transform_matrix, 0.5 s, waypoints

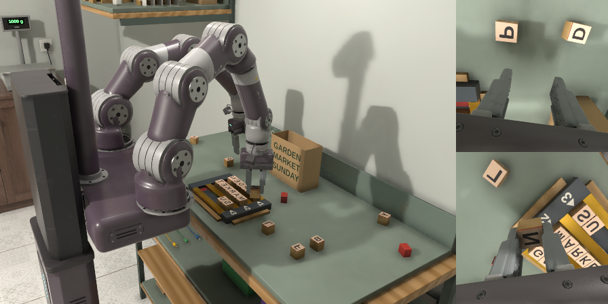R 402 -68 920, -1 -1 -100, -82 58 0, 29. L 564 234 904, 10 -2 -100, 99 -9 10, 52. Base. Camera -261 -966 1526, 49 78 -40, 85 -53 2
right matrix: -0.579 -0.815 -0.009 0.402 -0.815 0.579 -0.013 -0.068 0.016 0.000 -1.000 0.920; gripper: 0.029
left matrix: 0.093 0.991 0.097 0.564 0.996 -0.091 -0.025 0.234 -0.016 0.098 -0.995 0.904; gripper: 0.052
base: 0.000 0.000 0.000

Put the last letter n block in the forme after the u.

right matrix: -0.024 -1.000 -0.008 0.343 -1.000 0.024 -0.004 0.048 0.004 0.008 -1.000 0.901; gripper: 0.000
left matrix: 0.119 0.984 0.130 0.630 0.993 -0.116 -0.026 0.296 -0.011 0.132 -0.991 0.879
